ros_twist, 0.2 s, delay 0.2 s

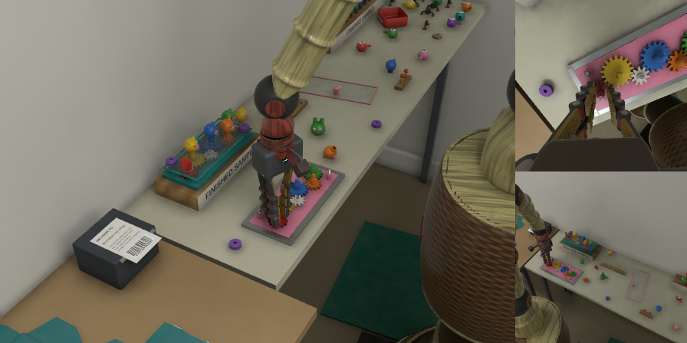R 503 125 43, 0 -1 -100, -62 -79 1, 21. Base. Camera 247 1080 931, 23 -75 -62, -96 -28 -2

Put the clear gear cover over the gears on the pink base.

twist: {linear: {x: 0.001, y: -0.004, z: 0.068}, angular: {x: 0.00, y: 0.00, z: 0.00}}
gripper: {position: 0.021}
cmd_vel: {linear: {x: 0.000, y: 0.000}, angular: {z: 0.00}}
